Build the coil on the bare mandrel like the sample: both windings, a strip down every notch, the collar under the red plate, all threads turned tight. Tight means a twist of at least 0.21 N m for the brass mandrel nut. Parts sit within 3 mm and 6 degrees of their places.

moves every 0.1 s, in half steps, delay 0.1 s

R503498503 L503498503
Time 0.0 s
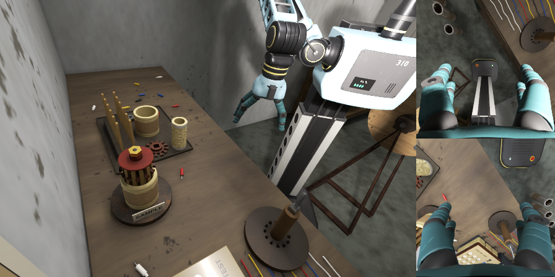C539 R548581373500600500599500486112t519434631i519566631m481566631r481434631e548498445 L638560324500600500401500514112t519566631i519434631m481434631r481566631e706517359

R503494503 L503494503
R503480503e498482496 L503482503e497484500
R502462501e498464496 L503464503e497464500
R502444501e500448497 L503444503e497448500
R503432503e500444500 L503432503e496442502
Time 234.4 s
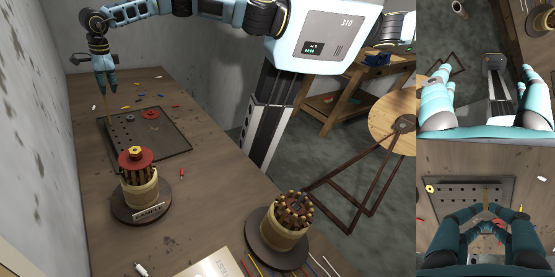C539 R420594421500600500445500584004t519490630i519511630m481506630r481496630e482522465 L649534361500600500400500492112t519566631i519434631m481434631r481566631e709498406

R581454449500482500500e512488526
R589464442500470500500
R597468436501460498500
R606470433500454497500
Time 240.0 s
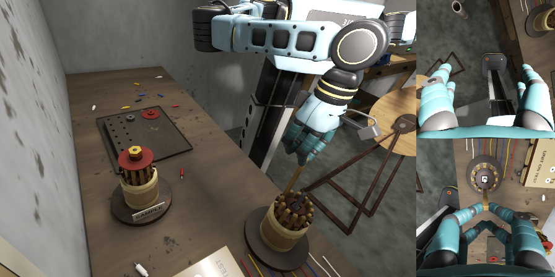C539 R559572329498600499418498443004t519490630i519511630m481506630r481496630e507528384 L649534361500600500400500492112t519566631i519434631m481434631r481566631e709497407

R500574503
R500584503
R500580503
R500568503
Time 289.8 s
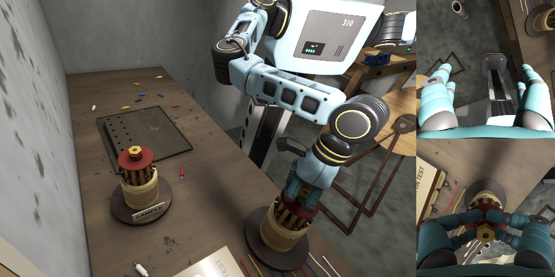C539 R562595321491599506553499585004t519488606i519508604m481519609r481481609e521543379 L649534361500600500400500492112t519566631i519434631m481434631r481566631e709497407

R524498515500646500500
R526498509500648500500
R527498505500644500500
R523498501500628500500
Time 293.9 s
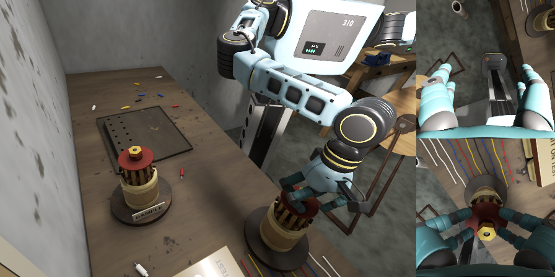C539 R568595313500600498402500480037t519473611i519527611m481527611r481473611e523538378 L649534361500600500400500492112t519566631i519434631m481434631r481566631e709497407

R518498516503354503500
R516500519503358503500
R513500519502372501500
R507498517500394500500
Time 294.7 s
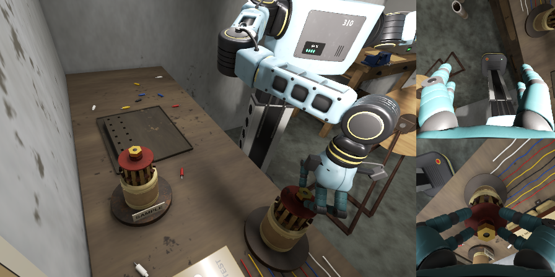C539 R571595317500600499487499401037t519473611i519527611m481527611r481473611e523537377 L649534361500600500400500492112t519566631i519434631m481434631r481566631e709497407

hold
R500500503
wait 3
R500498503500502500500t500504498i500496498m500496498r500504498
R499498502500504500500t500502499i500497499m500497499r500503499
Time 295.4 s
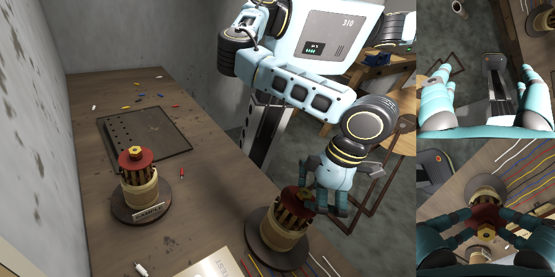C539 R571595317500600499490499401037t519473611i519527611m481527611r481473611e523537377 L649534361500600500400500492112t519566631i519434631m481434631r481566631e709497407

R499498502500508500500t500507496i500488494m500488494r500512494
R500498500500510500500t500503499i500497499m500497499r500504499
R500498500500518500500t500505500i500495500m500498500r500505500
R500498500500526500500t500501500i500499500m500497499r500502500
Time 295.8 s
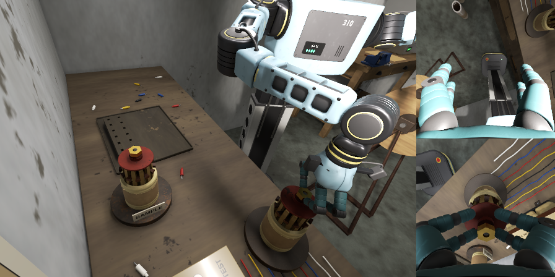C539 R571595317500600500486500401024t519479608i519519608m481521609r481480608e523537377 L649534361500600500400500492112t519566631i519434631m481434631r481566631e709497407

R498498496500542500500t500507495i500489493m500488492r500511493
R495500493500560500500t500511491i500483487m500480486r500518486
R492498491500588500500m500481486
R489498488500614500500t500505496i500494497m500484489r500515489
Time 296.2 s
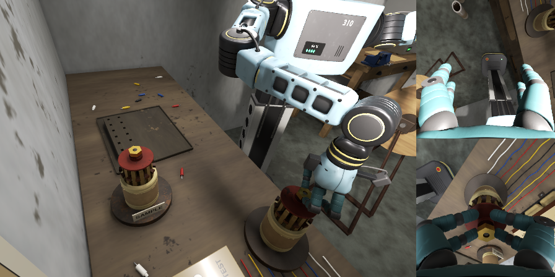C539 R571595316500600500466500406009t519485606i519510603m481520608r481482608e524537377 L649534361500600500400500492112t519566631i519434631m481434631r481566631e709497407

R485498490500632500500t500495503i500511509m500497501r500501501
R481498491500640500500
R478498495499642502500m500496501r500502501
R477500499499644502500m500494500
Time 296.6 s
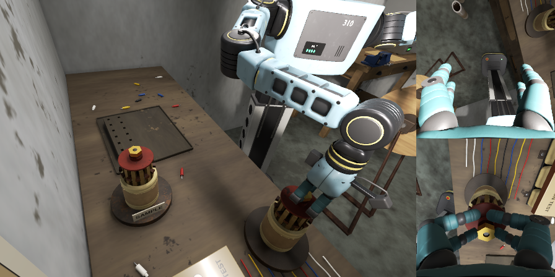C539 R569595314500600500415500448011t519484608i519512606m481521610r481481609e525537377 L649534361500600500400500492112t519566631i519434631m481434631r481566631e709497407

R478500504499644502500m500494499r500504500
R479502509500644500500m500493497r500505499
R481502513500644500500i500501500m500493497
R483502517500644500500r500506498
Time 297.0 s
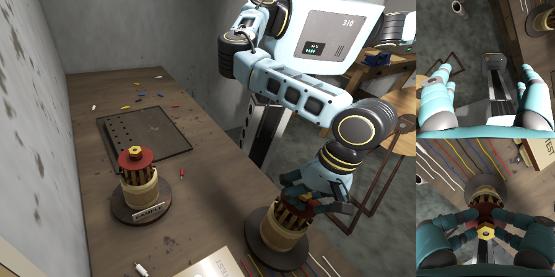C539 R565594313500600500403500526017t519483609i519516609m481520611r481481611e523538377 L649534361500600500400500492112t519566631i519434631m481434631r481566631e709497407

R486502519499642502500m500492496
R489502522499642502500
R493502526500642500500m500491495r500507497
R498502527500644500500
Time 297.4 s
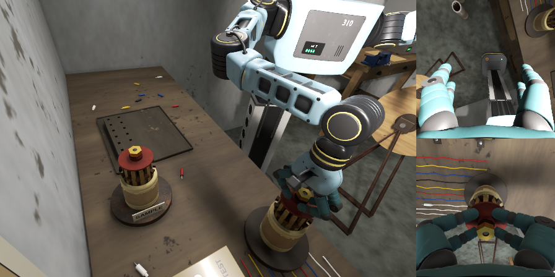C539 R562595315500600500452500588018t519483609i519517609m481520611r481481611e519539379 L649534361500600500400500492112t519566631i519434631m481434631r481566631e709497407

R503502527502644501500m500491495r500508496
R506502526502644501500m500491495
R512502523502642501500m500490494r500509495
R516502522500642500500e503522505
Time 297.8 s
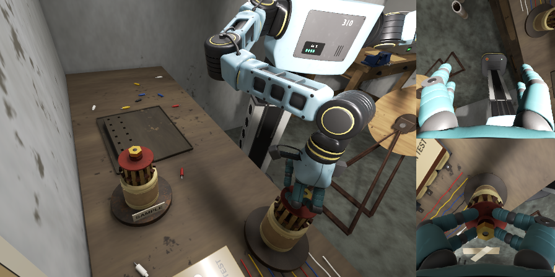C539 R562595319500600500531500595018t519483609i519517609m481519611r481481611e516541381 L649534361500600500400500492112t519566631i519434631m481434631r481566631e709497406

R518500518500642500500
R521500515500644500500m500489493r500510494
R523500510501644498500
R523500507501640498500
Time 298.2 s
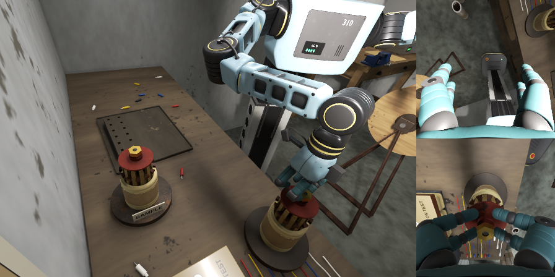C539 R564595322500600499590500544018t519483609i519517609m481519610r481481610e516544382 L649534361500600500400500492112t519566631i519434631m481434631r481566631e709497406

R521500503501626498500r500511494
R518500500500606500500m500488492r500511493
R513500500500576500500r500512493
R508500499500550500500
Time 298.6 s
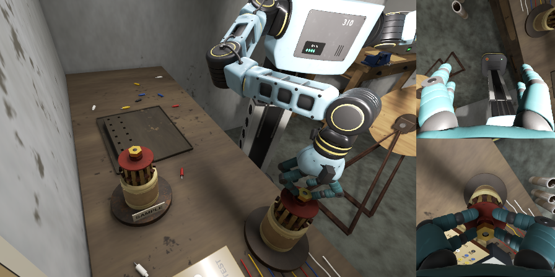C539 R568595322500600500596500472018t519483609i519517609m481519610r481481610e519547382 L649534361500600500400500492112t519566631i519434631m481434631r481566631e709497406

Rm500487492r500512493
R503500503m500487491r500513492
hold
hold
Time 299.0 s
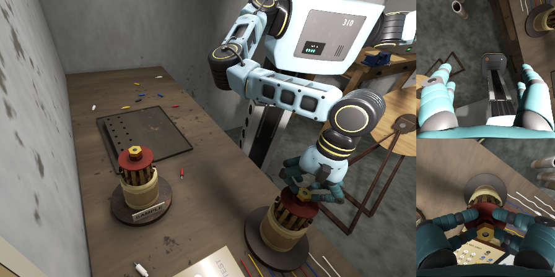C539 R569595322500600500588500452018t519483609i519517609m481519610r481481610e520547381 L649534361500600500400500492112t519566631i519434631m481434631r481566631e709497407

Rr500514492
R500500503500500500500m500486490r500514491
Rt500490503i500510502m500496495r500505496
R500500503500498500500m500497495r500503496
R500500503500494500500m500498496r500502497
R499498504500492500500m500499498r500501498
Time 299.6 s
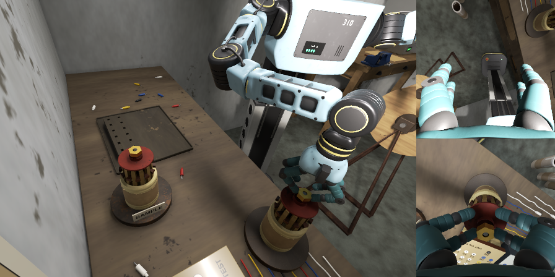C539 R569595322500600500588500452031t519475611i519523610m481520609r481480609e520547381 L649534361500600500400500492112t519566631i519434631m481434631r481566631e709497407

R499498504500486500500m500500499r500500499
R498498506500480500500m500501500r500499500
R496498505500466500500m500502500r500498500
R492498503500450500500m500503501r500497501
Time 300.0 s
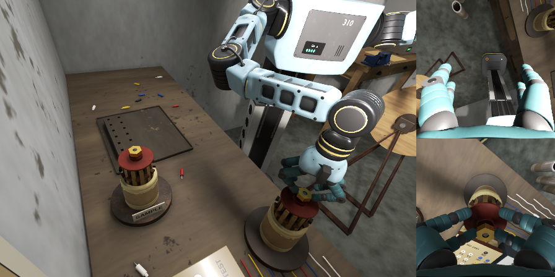C539 R569595322500600500591500458038t519473612i519527611m481521608r481479608e520547381 L649534361500600500400500492112t519566631i519434631m481434631r481566631e709497407

R487498502500424500500m500504502r500497501
R482498503500394500500m500505503r500496502
R479498500500372500500r500497502
R477498499500358500500
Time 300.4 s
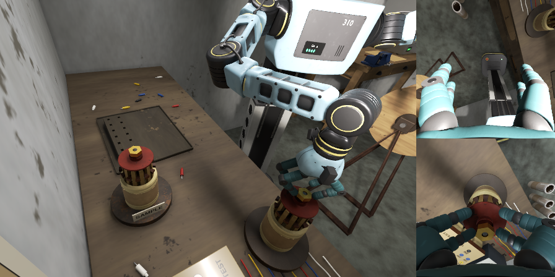C539 R567595322500600500600500495038t519473612i519527611m481525610r481476610e518546382 L649534361500600500400500492112t519566631i519434631m481434631r481566631e709497407

R480498493500352500500
R481498489500350500500
R485500484500350500500
R489498482498350499500r500499500
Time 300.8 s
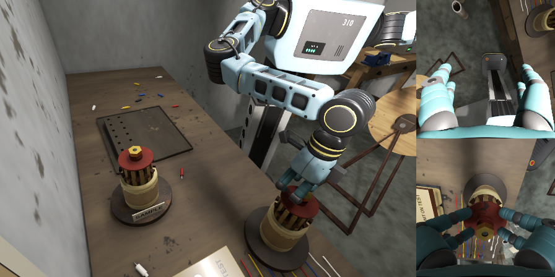C539 R563595321500600501572500569038t519473612i519527611m481527611r481474611e517544382 L649534361500600500400500492112t519566631i519434631m481434631r481566631e709497407

R494498479498350499500
R499498480497350500500
R504498480497350500500
R509498481499350502500
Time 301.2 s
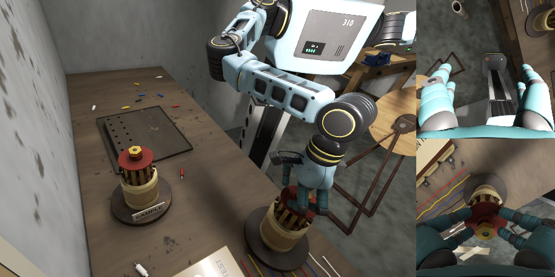C539 R562595318500600501496499600038t519473612i519527611m481527611r481473611e518541380 L649534361500600500400500492112t519566631i519434631m481434631r481566631e709497407

R513498482500350500500
R516498485500350500500
R519498490498350499500
R522498496498350499500
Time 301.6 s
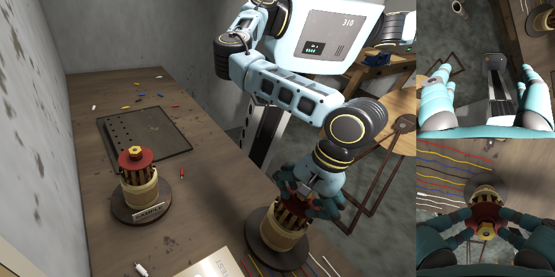C539 R564595314500600501422499563038t519473612i519527611m481527611r481473611e522539378 L649534361500600500400500492112t519566631i519434631m481434631r481566631e709497407

R523500501498350499500
R523498504498350499500
R522498508500350500500
R521498513500350500500
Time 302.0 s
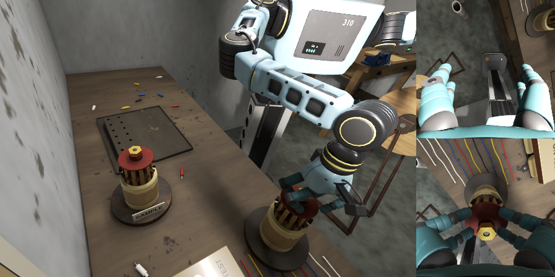C539 R567595313500600500401500484038t519473612i519527611m481527611r481473611e524538377 L649534361500600500400500492112t519566631i519434631m481434631r481566631e709497407

R517498517500350500500
R514500520500350500500
R510498522500362500500
R506498521500380500500
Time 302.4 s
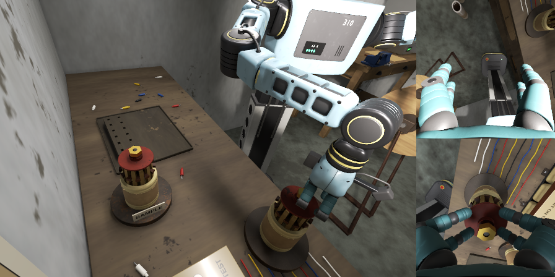C539 R571595315500600500447500415038t519473612i519527611m481527611r481473611e524537377 L650534361500600500400500492112t519566631i519434631m481434631r481566631e709497407

R503498518500408500500
R500498513501438498500
R501498508501464498500
R499500504500482500500
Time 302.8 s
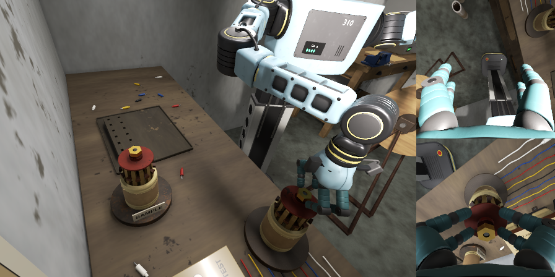C539 R571595318500600500503500400038t519473612i519527611m481527611r481473611e522536377 L649534361500600500400500492112t519566631i519434631m481434631r481566631e709497407

R500500503
hold
R500498503
hold
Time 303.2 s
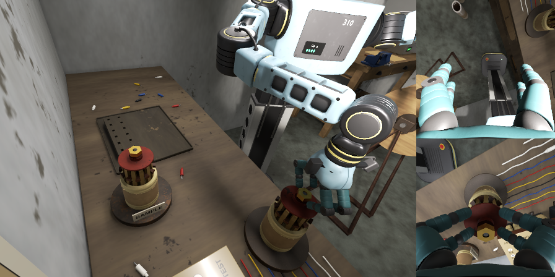C539 R571595318500600500511500401038t519473612i519527611m481527611r481473611e522536377 L649534361500600500400500492112t519566631i519434631m481434631r481566631e709497407

Rt500503497i500496498m500496498r500504498
R500498503500502500500t500509497i500490498m500490498r500510498
R499498502500504500500t500507499i500493499m500493499r500507499
R499498502500508500500t500505497i500492496m500492496r500508496
R499498502500512500500t500508494i500487490m500486490r500514490
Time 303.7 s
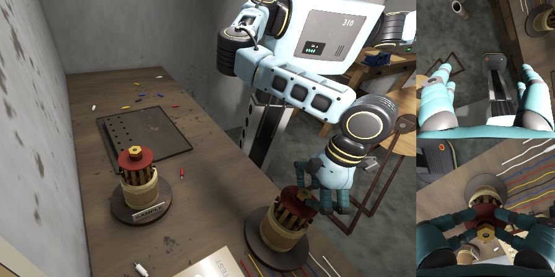C539 R571595318500600500509500400023t519480609i519520609m481521610r481480610e522536377 L649534361500600500400500492112t519566631i519434631m481434631r481566631e709497407

R500500500500518500500t500511491i500483486m500481485r500519485
R498498499500526500500t500507495i500489492m500483488r500516488
R498496496498542499500t500503497i500498500m500486490r500513491
R498496493498560499500t500496503i500511509m500498501r500502501
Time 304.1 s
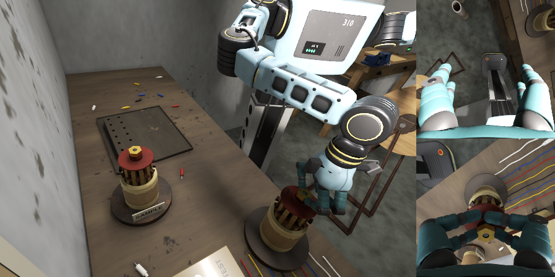C539 R571595318500600500498500400002t519487606i519505600m481519608r481482608e523536377 L649534361500600500400500492112t519566631i519434631m481434631r481566631e709497407

R496498489500590500500m500497501
R490498487500618500500r500503501
R486500485500638500500m500495499
R482502487500646500500r500504499
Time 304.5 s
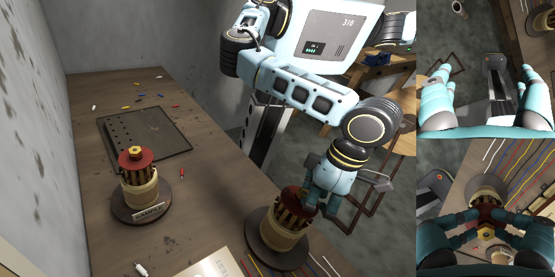C539 R571595315500600500449500414016t519484609i519516609m481520611r481481610e524537377 L650534361500600500400500492112t519566631i519434631m481434631r481566631e709497407

R479502490500650500500m500494498r500505498
R477502496500650500500m500493497
R476502500499650502500m500492497
R476502506499650502500m500492496r500506497
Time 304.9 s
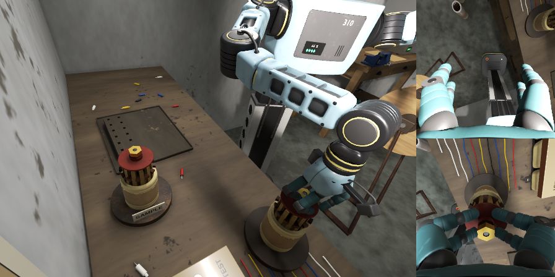C539 R568595313500600500402501481017t519483609i519517609m481520611r481481611e525537377 L649535361500600500400500492112t519566631i519434631m481434631r481566631e709497407

R477500512499650502500m500492496
R478500516500650500500m500491496
R482502521500650500500m500491495r500507496
R488502524500650500500m500491495
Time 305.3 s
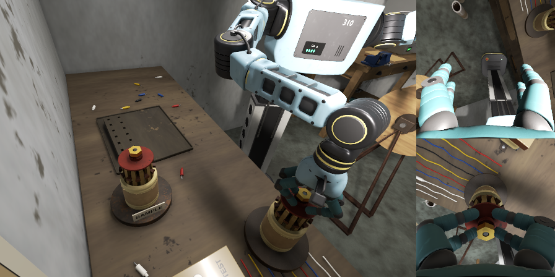C539 R564595314500600500421500561017t519483609i519517609m481519611r481481611e522538378 L649534361500600500400500492112t519566631i519434631m481434631r481566631e709497407

R491502526500650500500m500490495r500508496
R496500529500650500500m500490494r500508495
R502500528500650500500r500509495
R508500528502650501500m500490494e495522509
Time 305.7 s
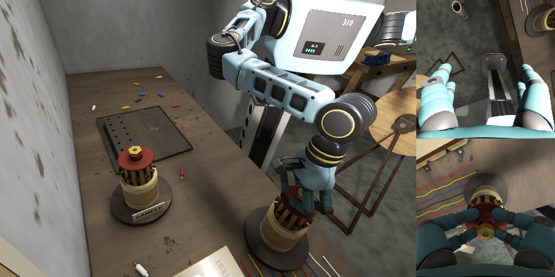C539 R562595317501600499493501600017t519483609i519517609m481519610r481480610e517540380 L649534361500600500400500492112t519566631i519434631m481434631r481566631e709497407

R512500526502648501500m500490494
R516500524502648501500m500489493r500510494
R520500520500650500500r500511494
R524500515500650500500
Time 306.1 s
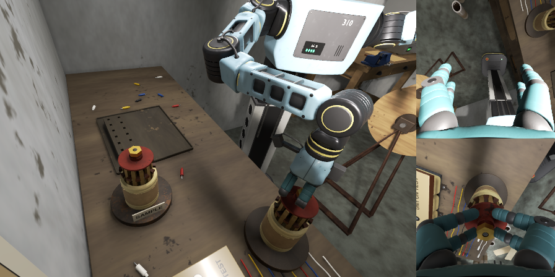C539 R563595321500600500570500572017t519483609i519517609m481519610r481480610e516543382 L649534361500600500400500492112t519566631i519434631m481434631r481566631e709497406

R525500511501650498500m500489493r500512494
R526500507501646498500m500488492r500512493
R523500501501630498500
R518500500500608500500r500513492
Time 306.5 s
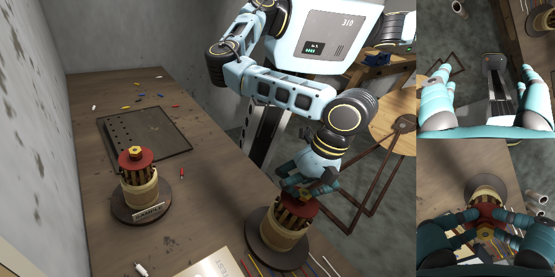C539 R567595323500600500600500496017t519483609i519517609m481519610r481480610e518546382 L649534361500600500400500492112t519566631i519434631m481434631r481566631e709497406

R513500500500576500500
R508500499500550500500m500487491
R504500501500526500500r500514492
R503500503500512500500r500514491
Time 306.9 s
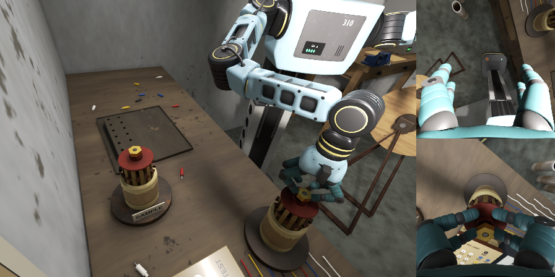C539 R569595322500600500589500455017t519483609i519517609m481519610r481481610e520547381 L649534361500600500400500492112t519566631i519434631m481434631r481566631e709497406

hold
Rr500515491
Rm500486491
Rm500486490r500515490
R500500503500498500500t500490503i500510502m500495495r500506495
Rm500497495r500505495
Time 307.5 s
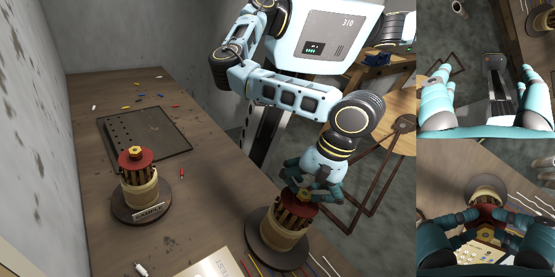C539 R569595322500600500588500452017t519483609i519517609m481518610r481481610e521548381 L649534361500600500400500492112t519566631i519434631m481434631r481566631e709497407

R500498503500494500500t500492502m500498496r500504496
R500498503500492500500m500499497r500503497
R499498504500486500500m500500498r500501498
R497498503500478500500i500501500m500501499r500500499
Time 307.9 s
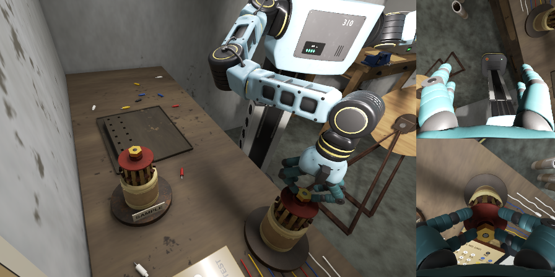C539 R569596322500600500589500454036t519474612i519526611m481520608r481480608e520548381 L649534361500600500400500492112t519566631i519434631m481434631r481566631e709497407

R496498505500466500500m500502500r500499500
R492498503500450500500m500503501r500498500
R489498504500424500500m500504503r500498501
R482498503500396500500m500504504r500497502
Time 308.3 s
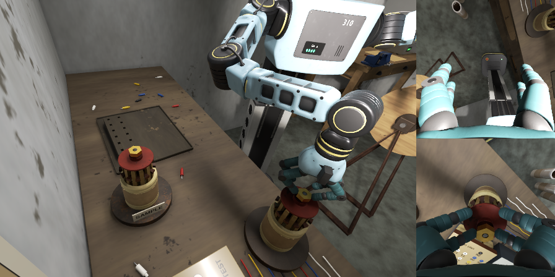C539 R568595323500600501595500470037t519473612i519527611m481522608r481478608e520547381 L649534361500600500400500492112t519566631i519434631m481434631r481566631e709497407

R479498500500372500500m500504503r500497502
R477498496500360500500r500497502
R480498493500354500500
R482498490500352500500
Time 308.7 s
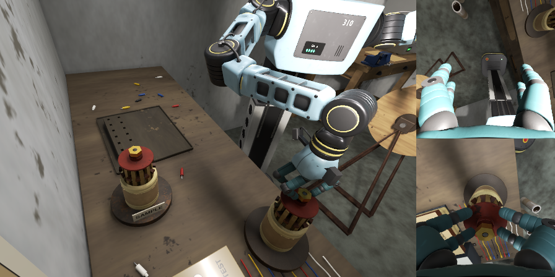C539 R565595322500600500594500533037t519473612i519527611m481526611r481475610e517545382 L649534361500600500400500492112t519566631i519434631m481434631r481566631e709497407

R483498486500352500500
R489498482500350500500
R493498481498350499500
R499500480498350499500
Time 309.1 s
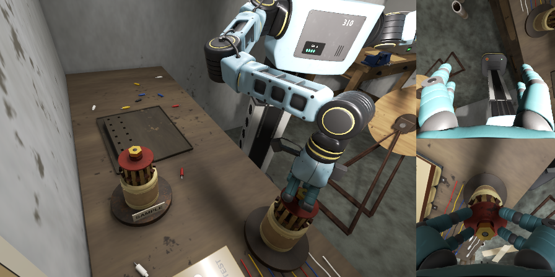C539 R562595320500600501539499592037t519473612i519527611m481527611r481474611e517542381 L649534361500600500400500492112t519566631i519434631m481434631r481566631e709497407

R503498479497352500500
R509498481497352500500
R513498482497352500500
R515498486500352500500
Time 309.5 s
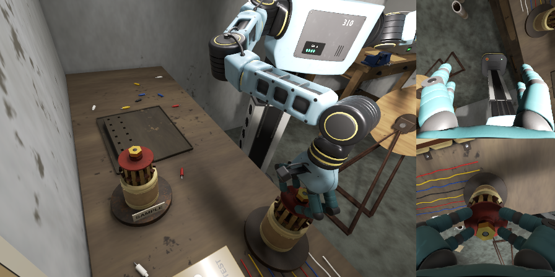C539 R563595316500600500457500590037t519473612i519527611m481527611r481474611e519540379 L649534361500600500400500492112t519566631i519434631m481434631r481566631e709497407

R519500490500352500500
R521498494500352500500
R523498498498350499500
R521498503498352499500
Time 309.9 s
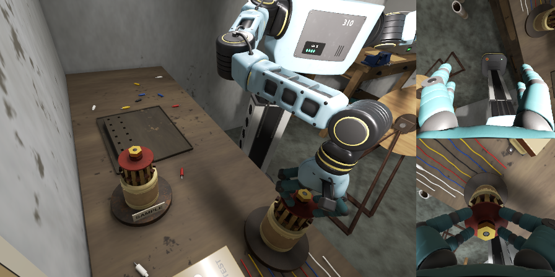C539 R566595314500600501404500528037t519473612i519527611m481527611r481474611e523539378 L649534361500600500400500492112t519566631i519434631m481434631r481566631e709497407

R522498508498352499500
R521498513500352500500
R520498517500352500500
R514498520500352500500
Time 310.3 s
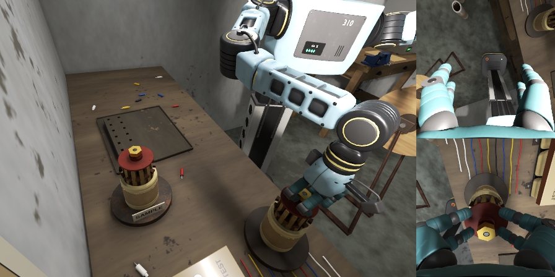C539 R569595314500600500415500448037t519473612i519527611m481527611r481474611e525537377 L649534361500600500400500492112t519566631i519434631m481434631r481566631e709497407

R511500520498362499500
R507498519498380499500
R504500517500408500500
R500498513500438500500
